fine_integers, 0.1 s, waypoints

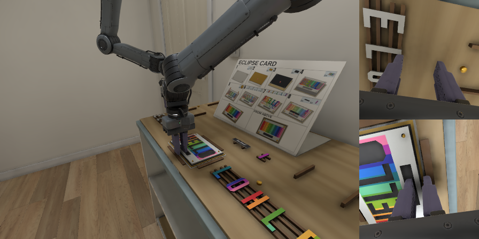R -116 -166 30, -1 0 -100, -92 39 1, 16. L 118 89 56, 0 0 -100, 92 -39 0, 51. Base. Camera -481 -520 348, 67 64 -38, 66 -75 -8
-11551,-16567,3022,17274,-26176,-47,1616,11788,8861,5563,26190,17328,-9,5108,0,0,0

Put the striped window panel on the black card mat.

-11517,-16582,2995,17303,-26252,37,1323,15850,6672,5582,26317,17196,-32,3400,46,18,-1
